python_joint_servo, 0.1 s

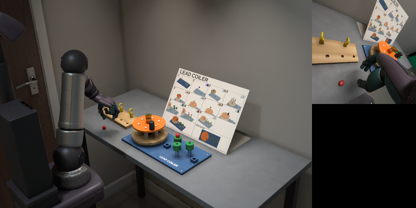R joints -31 24 24 101 -51 70 117, 430 270 885, 0 0 -100, 77 -64 0, 31, tips 15 24 124, 24 70 125, 7 70 125, -10 40 66, -22 39 59. Torso joints 543. Base. Camera -456 -1109 1733, 59 68 -44, 74 -67 -5
arm.servo_j([-0.549, 0.417, 0.418, 1.754, -0.883, 1.223, 2.046])
arm.gripper.move(0.031)
arm.move_thumb(0.015, 0.024, 0.124)
arm.move_index(0.024, 0.070, 0.125)
arm.move_middle(0.007, 0.070, 0.125)
arm.move_ring(-0.010, 0.040, 0.066)
arm.move_little(-0.022, 0.039, 0.059)
torso.move(0.543)
base.move(0.000, 0.000, 0.000)

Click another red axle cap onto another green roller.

arm.servo_j([-0.636, 0.538, 0.415, 1.676, -0.909, 1.249, 2.134])
